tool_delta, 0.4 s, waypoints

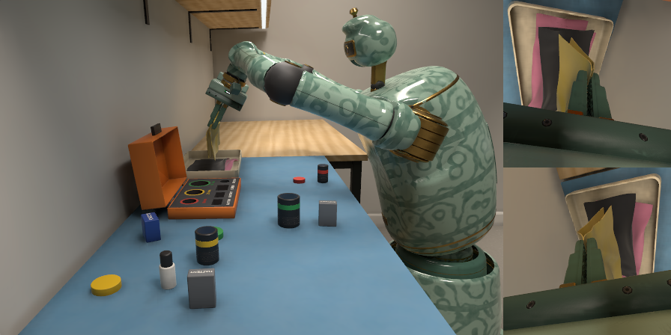R -114 123 1326, -47 88 -4, 88 47 -3, 3. L -119 142 1115, -48 88 6, -88 -48 3, 4. Base. Camera 1087, -1 24 97, 100 3 0

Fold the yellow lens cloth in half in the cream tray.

R501453536513500499497 L502546535486500500498 B500500500
